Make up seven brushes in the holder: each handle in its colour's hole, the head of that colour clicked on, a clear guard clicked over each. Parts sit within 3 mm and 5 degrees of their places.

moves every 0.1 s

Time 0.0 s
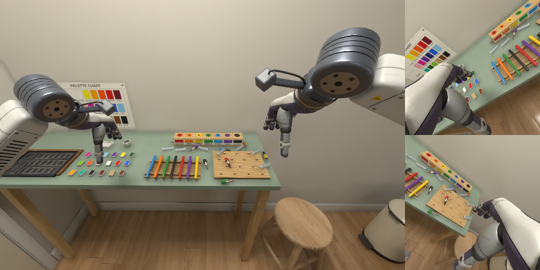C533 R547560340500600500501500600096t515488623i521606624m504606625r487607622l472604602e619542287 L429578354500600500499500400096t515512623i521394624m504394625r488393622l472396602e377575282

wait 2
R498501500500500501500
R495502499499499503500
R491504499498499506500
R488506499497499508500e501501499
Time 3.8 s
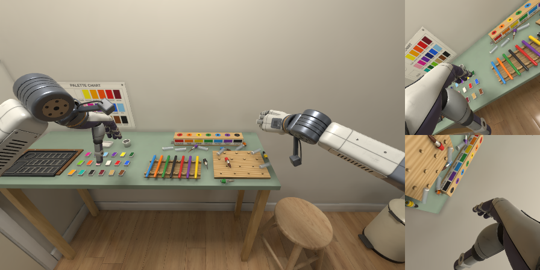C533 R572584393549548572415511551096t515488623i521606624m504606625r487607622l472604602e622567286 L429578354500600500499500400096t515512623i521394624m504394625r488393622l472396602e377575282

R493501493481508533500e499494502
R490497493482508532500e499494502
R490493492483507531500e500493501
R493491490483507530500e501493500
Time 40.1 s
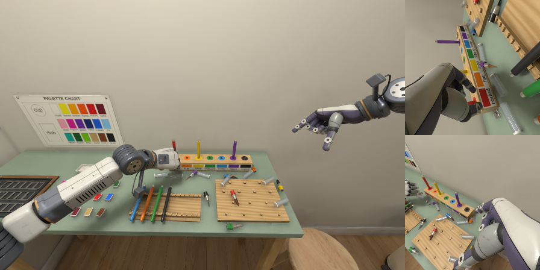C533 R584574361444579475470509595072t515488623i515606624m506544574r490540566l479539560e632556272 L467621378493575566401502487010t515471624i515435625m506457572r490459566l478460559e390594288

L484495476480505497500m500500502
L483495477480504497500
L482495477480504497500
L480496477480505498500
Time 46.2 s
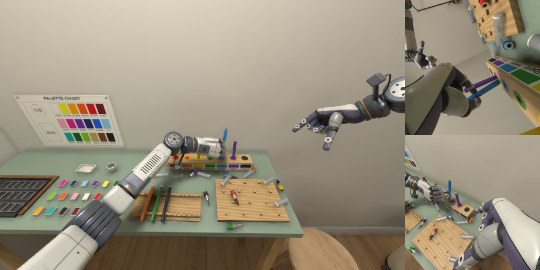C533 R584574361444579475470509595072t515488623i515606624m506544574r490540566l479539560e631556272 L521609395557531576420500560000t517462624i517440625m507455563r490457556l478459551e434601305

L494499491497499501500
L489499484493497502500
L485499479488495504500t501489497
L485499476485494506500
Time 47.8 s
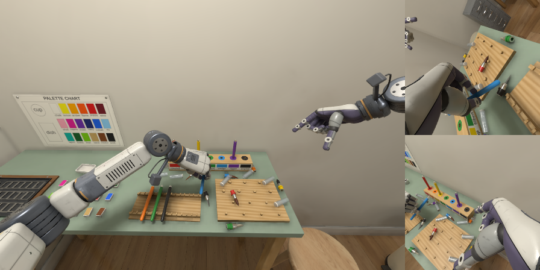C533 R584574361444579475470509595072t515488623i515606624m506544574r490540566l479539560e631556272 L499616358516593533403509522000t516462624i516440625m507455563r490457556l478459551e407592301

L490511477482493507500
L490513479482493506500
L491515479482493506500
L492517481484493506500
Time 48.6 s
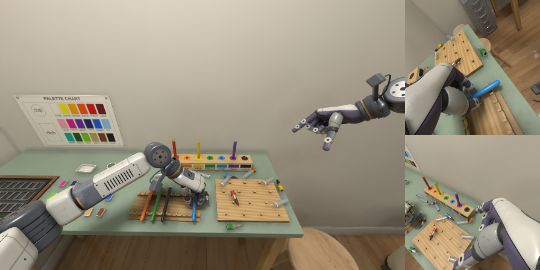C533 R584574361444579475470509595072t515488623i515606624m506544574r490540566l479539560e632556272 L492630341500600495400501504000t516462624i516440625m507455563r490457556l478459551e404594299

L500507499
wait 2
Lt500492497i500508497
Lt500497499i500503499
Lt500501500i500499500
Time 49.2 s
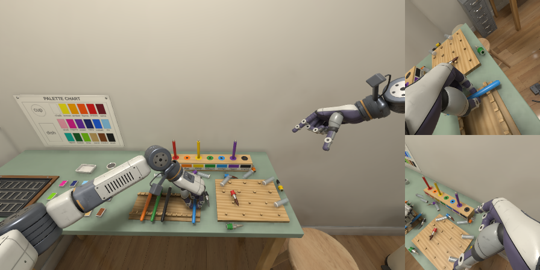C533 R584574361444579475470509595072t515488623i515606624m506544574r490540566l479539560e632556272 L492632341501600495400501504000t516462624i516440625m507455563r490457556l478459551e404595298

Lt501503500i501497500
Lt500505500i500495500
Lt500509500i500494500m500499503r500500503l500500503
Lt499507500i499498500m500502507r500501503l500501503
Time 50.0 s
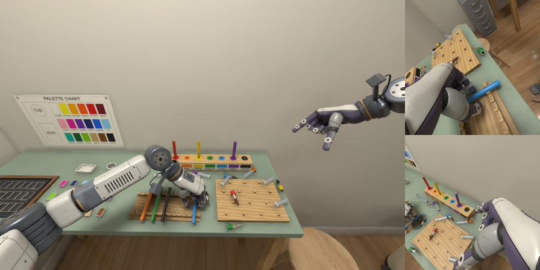C533 R584574361444579475470509595072t515488623i515606624m506544574r490540566l479539560e632556272 L492632341501600495400501504010t515471624i515435626m507457571r490459562l478460557e405595299

L501482502489499501500m500500502
L502482503486500501500r500500502
L501482503485500501500m499499502r500500502l501500501
L502483503485500501500
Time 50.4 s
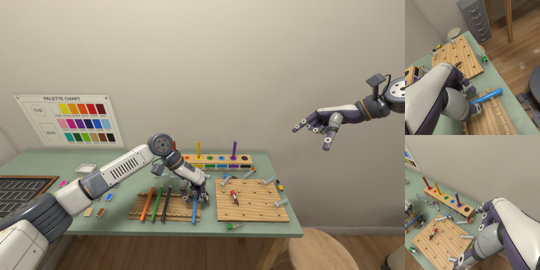C533 R584574361444579475470509595072t515488623i515606624m506544574r490540566l479539560e632556272 L493624341499597476400500503010t515471624i515435626m506457573r490459564l478460559e410591303

L502490502485500501500
L502498502485500500500r500501501
L502507502486499500500
L501513502488499501500
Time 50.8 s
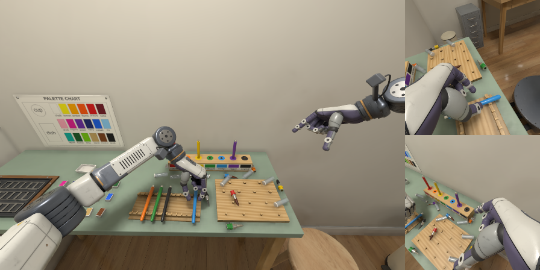C533 R584574361444579475470509595072t515488623i515606624m506544574r490540566l479539560e631556272 L493622341499590456400500503011t515471624i515435626m506457574r490460566l479460559e416591306

L500511501493500501500
hold
L500500500500500500500
hold
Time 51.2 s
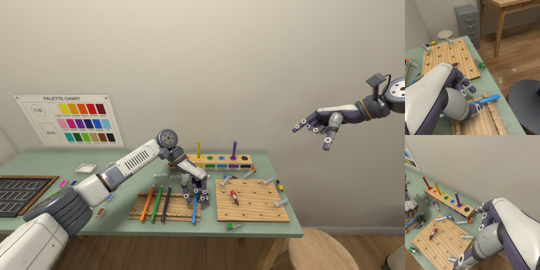C533 R584574361444579475470509595072t515488623i515606624m506544574r490540566l479539560e632556272 L493624341498587450400500503011t515471624i515435626m506457574r490460566l479460559e419592307

L500500500
L500504500
L499509501
L498513501
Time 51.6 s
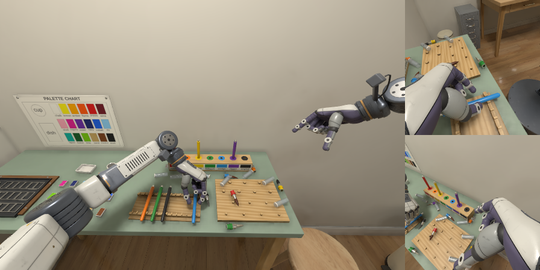C533 R584574361444579475470509595072t515488623i515606624m506544574r490540566l479539560e632556272 L493627341498587450400500503011t515471624i515435626m506457574r490460566l479460559e419592307

L499514501
L500513500500501500500
L500511500
L500508500t500495500i501505500
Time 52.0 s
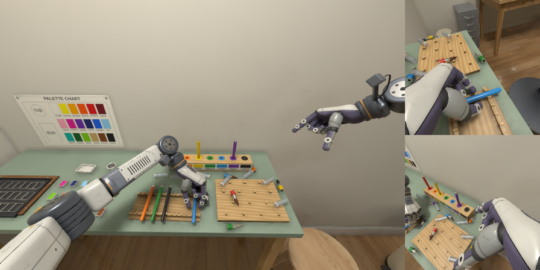C533 R584574361444579475470509595072t515488623i515606624m506544574r490540566l479539560e631556272 L493632341498587450400500503010t515471624i515435626m506457574r490460566l479460559e420594306

L500505500
Li500506500
Lt500496500i500506500
Lt499496500i500506500
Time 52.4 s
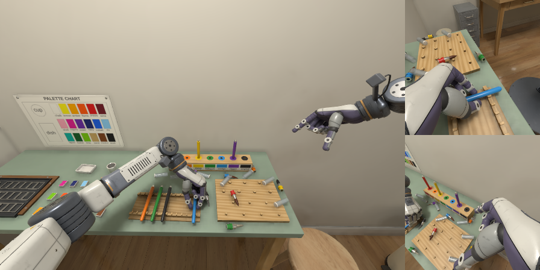C533 R584574361444579475470509595072t515488623i515606624m506544574r490540566l479539560e632556272 L493633341498587450400500503002t515466624i516441626m506457574r490460566l479460559e420595306

Lt500496500i500501499
L500496501502500500500t500499500i501505499
L502489503504500500500t501495498i502509497m500500499r500500499
L505482507508500500500t501490497i502513496m501500497r500500497l500500497e497489505
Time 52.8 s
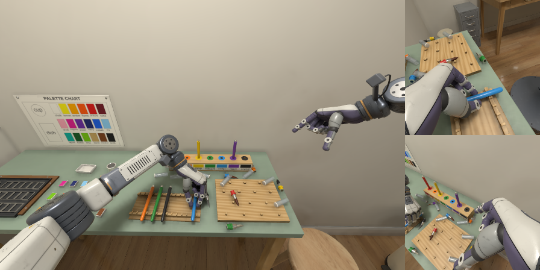C533 R584574361444579475470509595072t515488623i515606624m506544574r490540566l479539560e632556272 L494630342498588453400500503001t515466625i516444626m506456574r490460565l479460559e420594306

L509479511513500500500t501487496i502513496e496486506
L511479515517500499500t501487496m500500497r500500497e496486505
L513481517519500499500m500500497r500500497l501499498
L513483519521500499500m500500497l501499498
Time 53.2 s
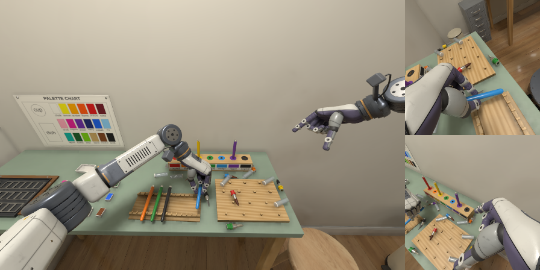C533 R584574361444579475470509595072t515488623i515606624m506544574r490540566l479539560e632556272 L498622350499597476400500503000t515465624i517444626m506456570r490460561l479460555e418588308

L514485519521500500500t502488496m500500497r500500497l501499498
L514486519520499500500m500500497l500500498
L514487520520499499500m500500497r500499497l500500498
L514488520520500499500
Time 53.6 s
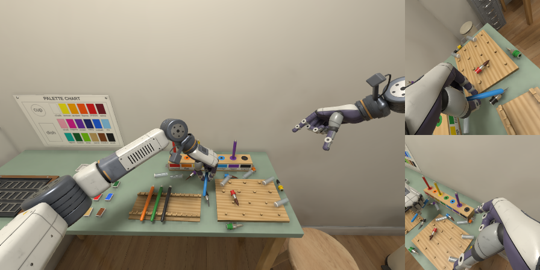C533 R584574361444579475470509595072t515488623i515606624m506544574r490540566l479539560e631556272 L504616359499600506400499502000t515465624i517444626m506456566r490460558l479459553e419585310

L514490520520500499500m500500497l500499498
L514491521520500499500
L514491522520500499500m500499498r500499499
L514491522520500500500
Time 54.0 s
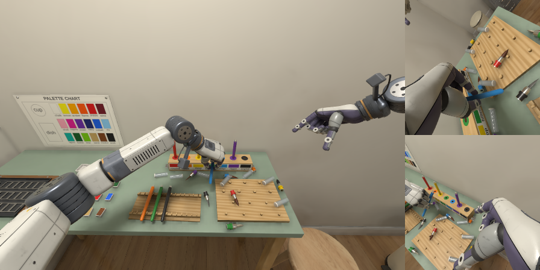C533 R584574361444579475470509595072t515488623i515606624m506544574r490540566l479539560e632556272 L510612369500594533400499502000t515465624i517444626m506456563r490459557l478458551e421583311

L514492522521500500500
L513494522521500499500t503488496r499499499
L513495522520500499500e505501501
L513496523520499499500e506501501
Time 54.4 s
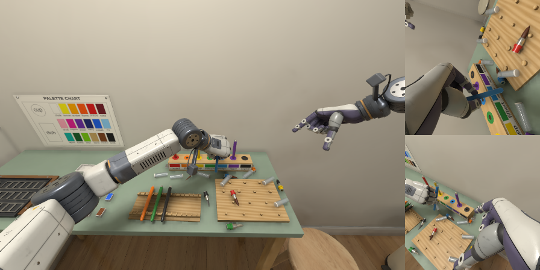C533 R584574361444579475470509595072t515488623i515606624m506544574r490540566l479539560e632556272 L516609380500581559400499502000t516465624i517444626m506455563r490458556l478458551e423584311

L513497525521499499500
L512500525521500499500
L511502525520500500500
L509503523519500500500
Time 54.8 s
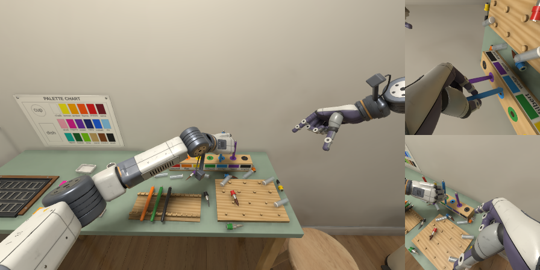C533 R584574361444579475470509595072t515488623i515606624m506544574r490540566l479539560e632556272 L521608391500561580400499501000t516465624i517444626m506455563r490458556l478458551e427586311

L505505519516500500500
L503505512511500499500
hold
hold
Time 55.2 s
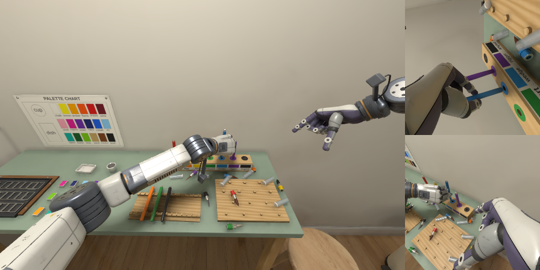C533 R584574361444579475470509595072t515488623i515606624m506544574r490540566l479539560e632556272 L522609395501550587400500501000t516465624i517444626m506455563r490458556l478458551e429590310

hold
hold
L499501501502500499500
L499502501504500497500
L499503501505500496500
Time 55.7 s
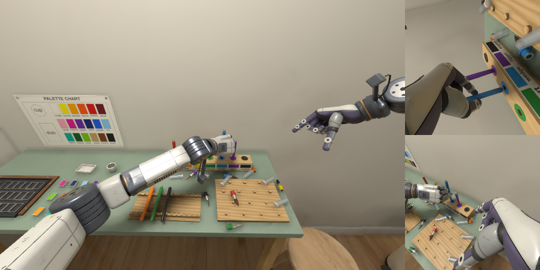C533 R584574361444579475470509595072t515488623i515606624m506544574r490540566l479539560e631556272 L521609396502548588400502501000t516465624i517444626m506455563r490458556l478458551e429592309

L499503501504500497500
L499504500
L500504500
L500505500
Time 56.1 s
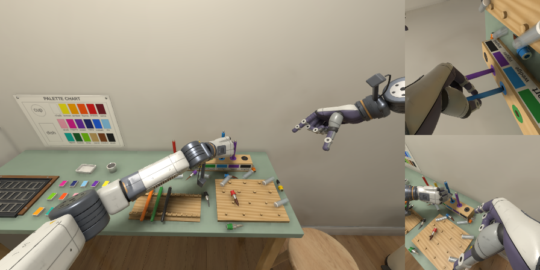C533 R584574361444579475470509595072t515488623i515606624m506544574r490540566l479539560e632556272 L521611396503544590400504501000t516465624i517444626m506455563r490458556l478458551e429595308

L500505500
hold
hold
hold
L501507500
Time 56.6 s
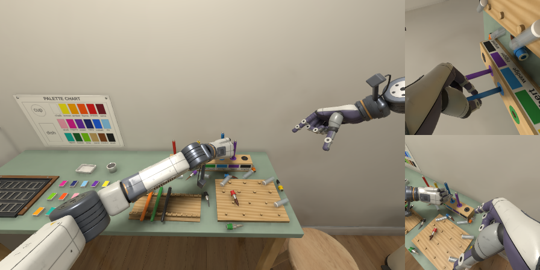C533 R584574361444579475470509595072t515488623i515606624m506544574r490540566l479539560e632556272 L521612396503544590400504501000t516464624i517443626m506455563r490458556l478458551e429595308

L501513500
L501518500
L500519500
L500518500
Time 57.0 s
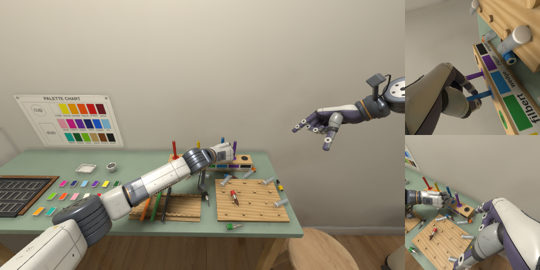C533 R584574361444579475470509595072t515488623i515606624m506544574r490540566l479539560e632556272 L521618396503544590400504501000t516465624i517443626m506455563r490458556l478458551e430599306

L501513500t501491498i501510497
L501507500t500497499i500503499
Lt500501500i500499500
Lt500503500i500497500
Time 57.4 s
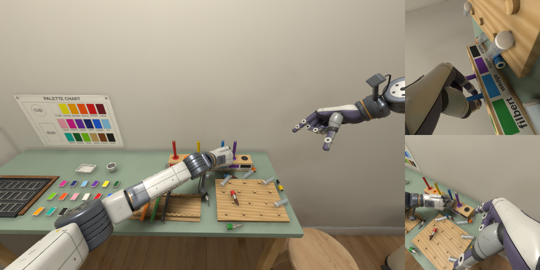C533 R584574361444579475470509595072t515488623i515606624m506544574r490540566l479539560e632556272 L522622396503544590400504501002t516466625i516442626m507455563r490458556l478458551e431600305

Lt501505500i500495500
Lt500509500i499489499m500500502r500500503l500501501
Lt499505500i499493499m500501507r500501504l501502505
Lt499502500m500501505r500502507l500501504
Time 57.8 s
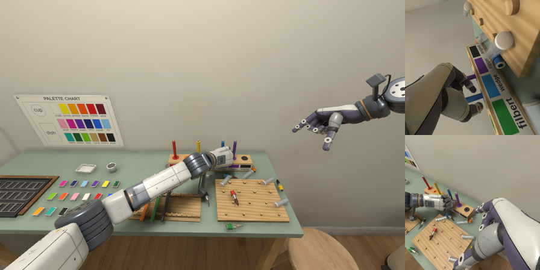C533 R584574361444579475470509595072t515488623i515606624m506544574r490540566l479539560e632556272 L522622396503544590400504501012t516472625i516435626m507455564r490458558l478459552e431600305

L499499499t499498500i499501500l500501503
L497497493497500500500m500501504r500501505l500500502
L494494487493501500500i500502500r500500502
L488490480488501499500r500500502l501500502
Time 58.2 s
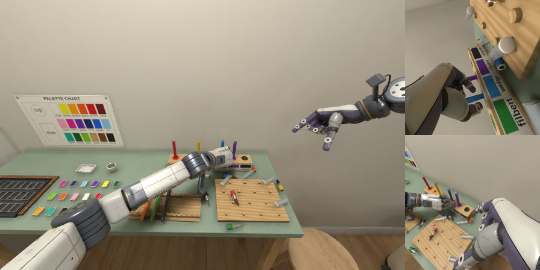C533 R584574361444579475470509595072t515488623i515606624m506544574r490540566l479539560e631556272 L521621394503547588400504501011t515472625i515434626m507457571r490460565l478460556e428599305

L480489476484502499500m500500502
L474489474481502500500m500499502l500500502
L472491476480502500500
L471493478480502500500
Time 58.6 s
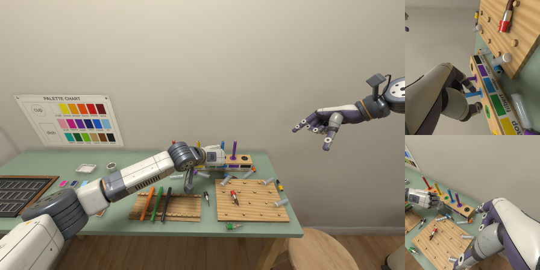C533 R584574361444579475470509595072t515488623i515606624m506544574r490540566l479539560e632556272 L511618382506568573400506503011t515471625i515435626m507457574r490460566l478460559e416591306

L470494479481502500500l501501501
L468494480481502500500
L468495480480502500500
L467496481480502499500
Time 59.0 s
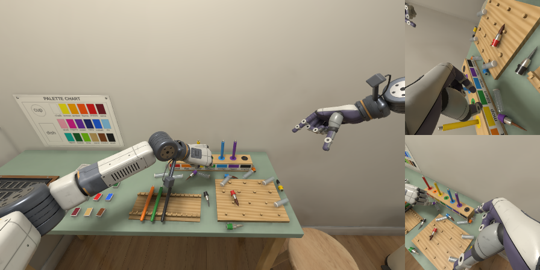C533 R584574361444579475470509595072t515488623i515606624m506544574r490540566l479539560e632556272 L499616373508585552400507504011t515471625i515435626m507457574r490460566l479461560e405585304

L468497482481502499500
L467498483481502500500
L467499483481502500500
L466500483480502500500
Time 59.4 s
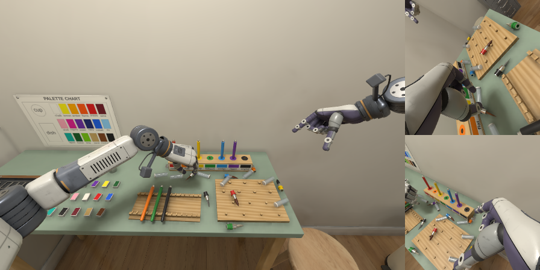C533 R584574361444579475470509595072t515488623i515606624m506544574r490540566l479539560e632556272 L485616364510596527400509505011t515471625i515435626m507457574r490460566l479461560e398583300

L467500484481502500500
L467501484481502500500
L467502484481502500500
L467504484481502500500e491496495
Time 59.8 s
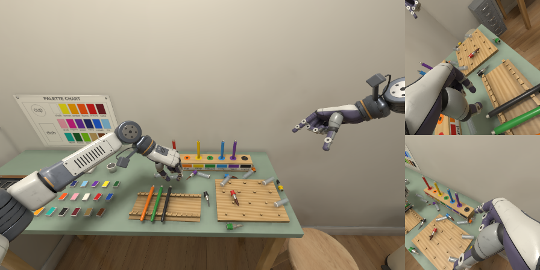C533 R584574361444579475470509595072t515488623i515606624m506544574r490540566l479539560e632556272 L472616356511599501401511505011t515471625i515435626m507457574r490460566l479461560e394582297

L467505484481502500500
L467506485481502500500
L467507485480502500500
L469511485481502500500
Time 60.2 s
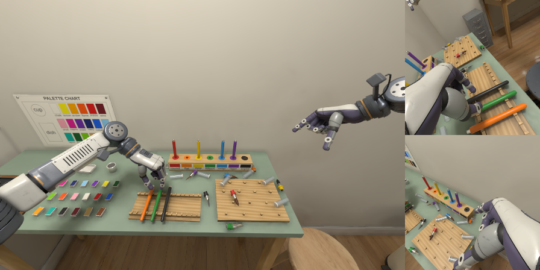C533 R584574361444579475470509595072t515488623i515606624m506544574r490540566l479539560e632556272 L458618349511596473401513505011t515471625i515435626m507457574r490460566l479461560e391582295

L472514487482502500500
L480515491484502500500
L489514495486501500500
L496510498492501501500
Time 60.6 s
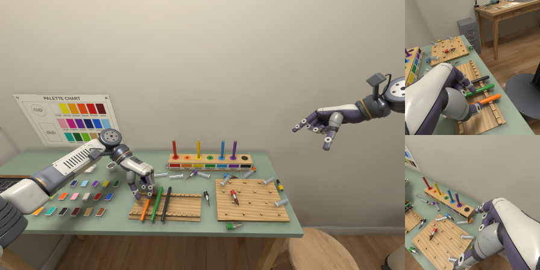C533 R584574361444579475470509595072t515488623i515606624m506544574r490540566l479539560e632556272 L449623344511587452401514504011t515471625i515435626m507457574r490460566l479461560e393584295

hold
hold
L500499500500500500500
hold
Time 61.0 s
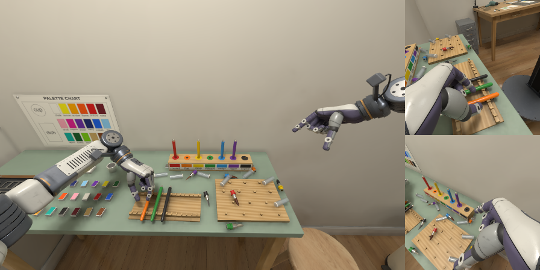C533 R584574361444579475470509595072t515488623i515606624m506544574r490540566l479539560e632556272 L449624343510586450401514504011t515471625i515435626m507457574r490460566l479461560e394585296

hold
L501506500
L502512500
L503515501499501500500
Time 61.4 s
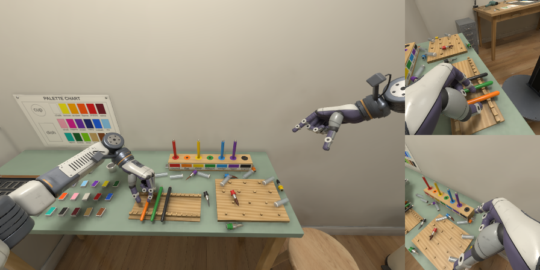C533 R584574361444579475470509595072t515488623i515606624m506544574r490540566l479539560e632556272 L449627343510586450401514504011t515471625i515435626m507457574r490460566l479461560e394586296

L502514501
L502512500
L501510500t500494500i500505500
L501506500500501500500
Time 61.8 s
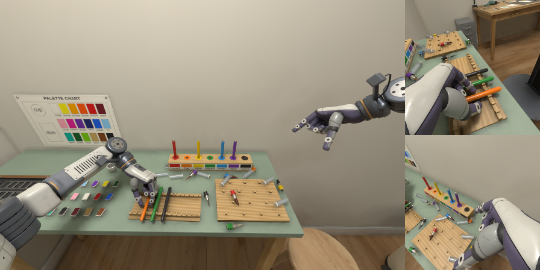C533 R584574361444579475470509595072t515488623i515606624m506544574r490540566l479539560e632556272 L450632344509585449401514505007t515469625i515437626m507457574r490460566l479461560e396588297

Lt500494500i500506500
L500501500t500495500i501506500
Lt500495500i500501500
Lt500495499i500500499
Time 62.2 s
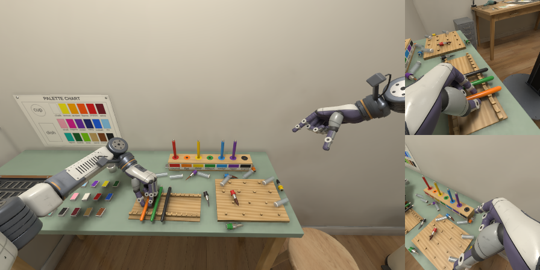C533 R584574361444579475470509595072t515488623i515606624m506544574r490540566l479539560e631556272 L450632344509585449401514506000t515463625i515440626m507457574r490460566l479461560e397588297

L500499501i501507498e499496500
L502493502503500500500t501493497i502513496m500500498r500499498l500499498
L504485505506500499500t501490496i503516495m500500497r500500497l501500497
L508480508511500499500t501488496i502513496m500500497r500500497l501500497
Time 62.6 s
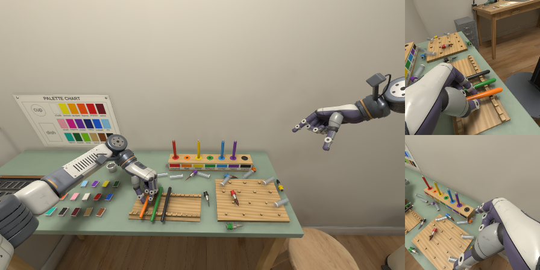C533 R584574361444579475470509595072t515488623i515606624m506544574r490540566l479539560e631556272 L451629345510588454401514506000t515464624i516443625m507456572r490460564l479461557e396586297

L511479512515500499500m500500497r500500497l501500497
L513480516519500499500t502487496m500500497r500500497
L515482517520500498500m500500497r500500497l500500498
L516483518520500498500m500500497r500500497l500500498
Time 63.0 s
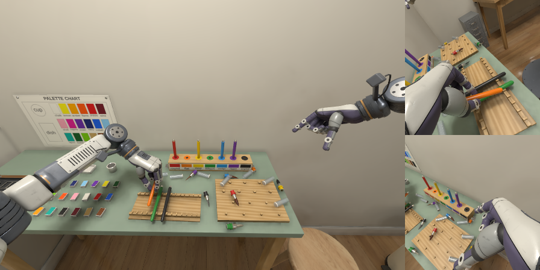C533 R584574361444579475470509595072t515488623i515606624m506544574r490540566l479539560e632556272 L457621352511597478401514510000t515464624i516443626m507456568r490460560l479461554e393583296

L516485519520500498500e497493500
L515486519521500499500m500500497r500499497l500499498
L515487519520500499500
L516488519520500498500m500500497l500499498
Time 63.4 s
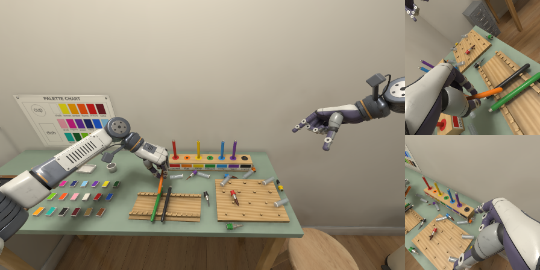C533 R584574361444579475470509595072t515488623i515606624m506544574r490540566l479539560e632556272 L462616361512599503402512513000t515464624i516443626m507456565r490460558l479460552e393581297

L516489520520501498500
L516491521521501498500m500499498r500499499l500499499
L516492521521500499500
L516493521520500499500
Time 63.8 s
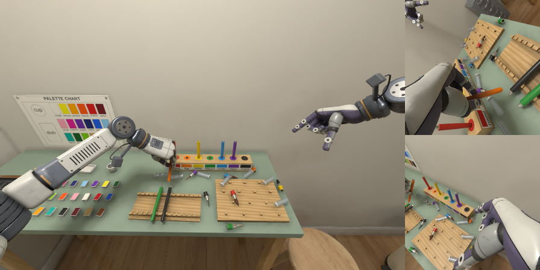C533 R584574361444579475470509595072t515488623i515606624m506544574r490540566l479539560e632556272 L470611372514592535402509518000t515464624i516443626m507455563r490459556l478459551e393582297

L515493521520500498500r499498499
L515494521520500498500e503504501
L515495522520500498500e503504501
L515496523521501499500
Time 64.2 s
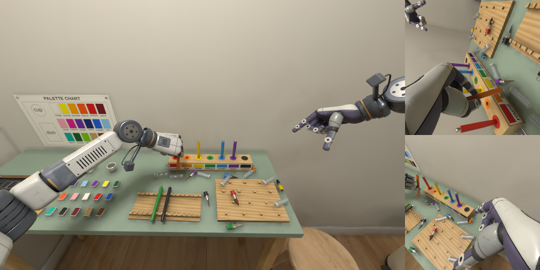C533 R584574361444579475470509595072t515488623i515606624m506544574r490540566l479539560e632556272 L476608382517578560402506520000t515464624i516443626m507455563r490457556l478458551e395583298

L514498524521501499500
L513500525521500498500
L511503524520500498500
L508505521517500499500
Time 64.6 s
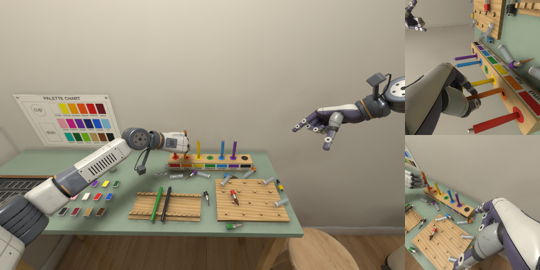C533 R584574361444579475470509595072t515488623i515606624m506544574r490540566l479539560e632556272 L482608392519558579402501522000t515464624i516443626m507455563r490457556l478458551e399588298

L504506516513500499500
L501504509508500499500
L500502503
hold
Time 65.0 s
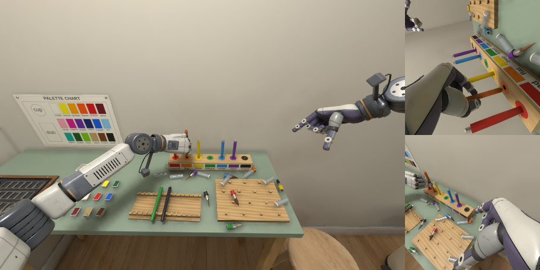C533 R584574361444579475470509595072t515488623i515606624m506544574r490540566l479539560e632556272 L482609396519550585402500522000t515464624i516443626m507455563r490457556l478458551e401592298

hold
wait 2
L499502501500500498500
L498504501500500496500
L499506500
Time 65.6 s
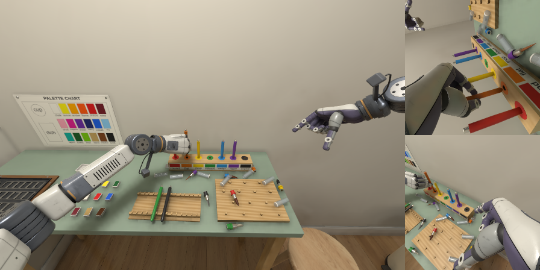C533 R584574361444579475470509595072t515488623i515606624m506544574r490540566l479539560e631556272 L482609396520549584402503522000t515464624i516443626m507455563r490457556l478458551e401593298

L500505500
L500504501t503487496i502511496
L500504500
L500503500
